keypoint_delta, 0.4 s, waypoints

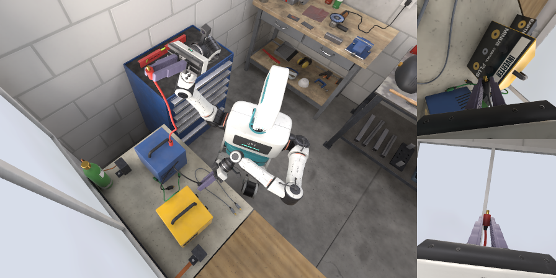R -132 458 457, -62 -26 -74, -77 0 64, 19. L 6 1164 358, -69 58 -42, 3 -56 -83, 19. Base. Camera 1314, 4 87 49, 100 -4 0

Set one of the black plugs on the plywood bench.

R500500500485499512515500488 L471391487483465502488453459 B500500500
